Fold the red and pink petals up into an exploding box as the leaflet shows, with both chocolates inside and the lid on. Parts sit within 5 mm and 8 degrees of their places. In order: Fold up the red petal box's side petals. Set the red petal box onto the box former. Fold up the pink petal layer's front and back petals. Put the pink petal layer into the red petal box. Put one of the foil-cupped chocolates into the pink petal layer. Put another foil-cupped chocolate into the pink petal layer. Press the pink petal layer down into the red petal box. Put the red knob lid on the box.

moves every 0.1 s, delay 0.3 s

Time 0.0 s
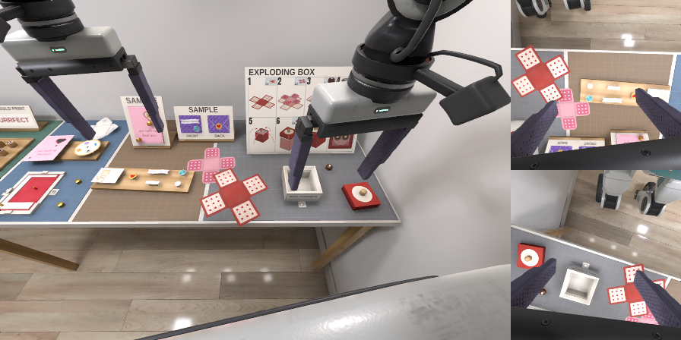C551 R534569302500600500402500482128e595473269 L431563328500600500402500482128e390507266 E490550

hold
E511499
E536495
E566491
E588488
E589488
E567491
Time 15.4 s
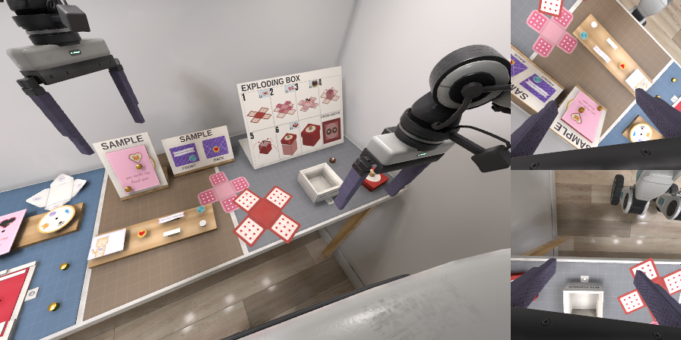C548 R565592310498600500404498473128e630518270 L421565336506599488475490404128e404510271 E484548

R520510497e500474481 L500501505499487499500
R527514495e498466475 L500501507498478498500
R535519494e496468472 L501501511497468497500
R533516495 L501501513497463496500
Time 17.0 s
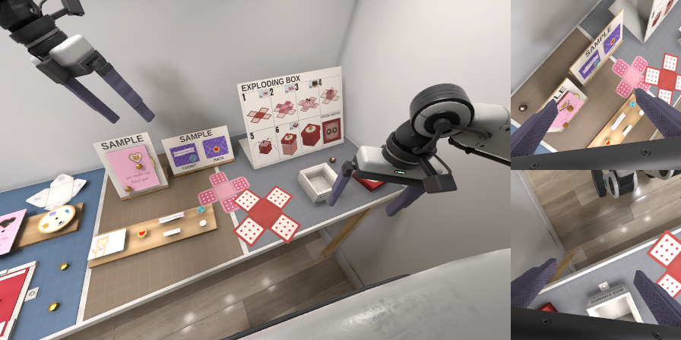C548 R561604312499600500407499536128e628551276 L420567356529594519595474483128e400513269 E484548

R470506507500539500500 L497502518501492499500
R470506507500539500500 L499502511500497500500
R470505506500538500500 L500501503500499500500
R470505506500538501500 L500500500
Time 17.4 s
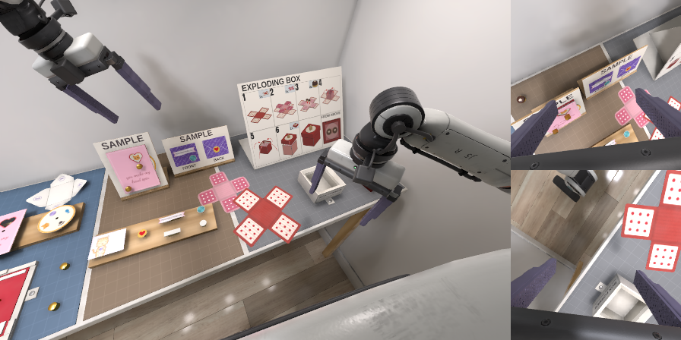C548 R549606315500600500435500576128e616562289 L419568364526593528596472504128e402513270 E484548

R470505506501539501500
R469506507501539500500
R466506507500538500500e468509517
R464506508500538500500e468505517
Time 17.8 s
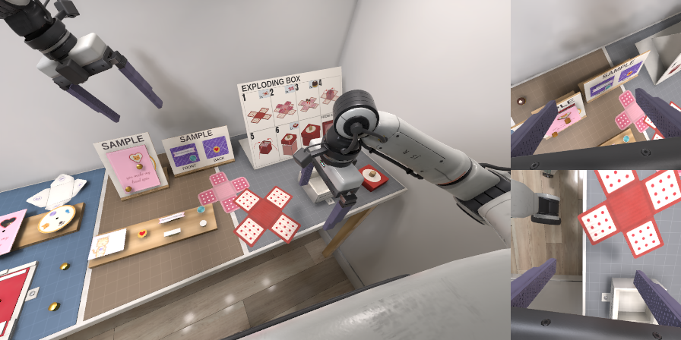C548 R535608318500600500495500600128e602570297 L419568365526593528596472505128e403514271 E484548

R461507508500537501500e465505515
R458508509500532501500e462506513
R458507509501524501460e464500513
R466506507501513500460e474493512
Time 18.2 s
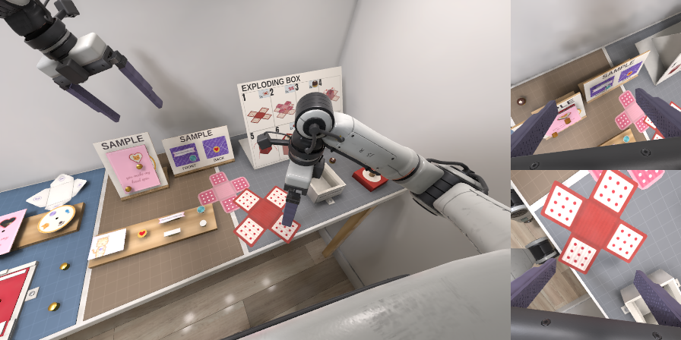C548 R521611320500600499544500590128e587574304 L419568365526593528596472505128e403513271 E484548

R477504505500504500460e485490510
R489502502500500501500e495493505 L500500500
R497500500500499501466
hold
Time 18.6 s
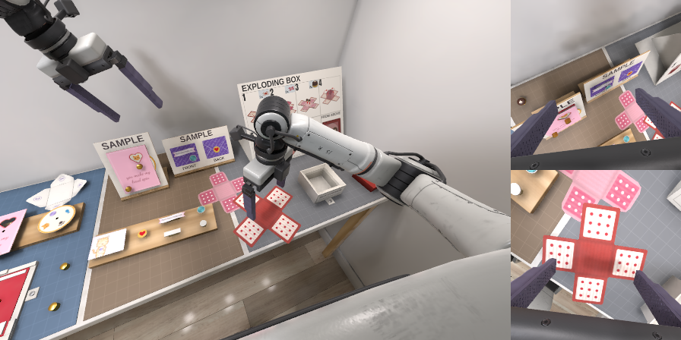C548 R505614324501600499563500578110e575572310 L419568365526593528596472505128e403513271 E484548

hold
hold
hold
R500511501e505499500
R500523501e508498500
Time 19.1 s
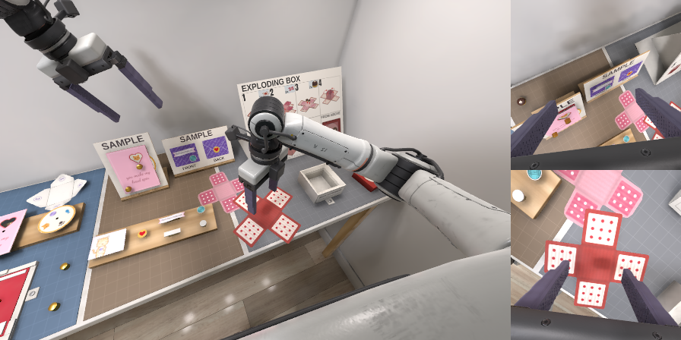C548 R505614324500600500563500578086e575571310 L419568365526593528596472505128e403514271 E484548

R500531501501501500500e510496500
R500532500e508499498
R500527500
R500520500
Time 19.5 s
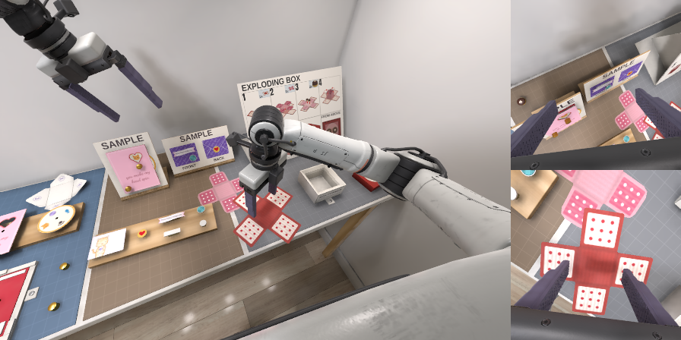C548 R505622324500600500563500578086e577570310 L419567365526593528596472505128e403513271 E484548

R501511500
hold
hold
R503504496500506500500
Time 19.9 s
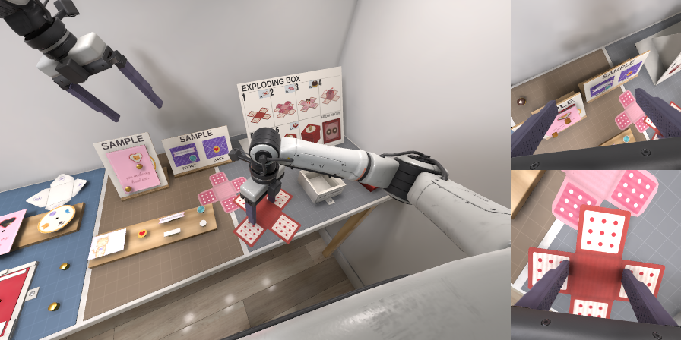C548 R505630324500600500563500578086e578572309 L419568365526593528596472505128e403514271 E484548

R505505492500513500500
R506505488500516499500
R507505485499518499500
R507505485499519499500
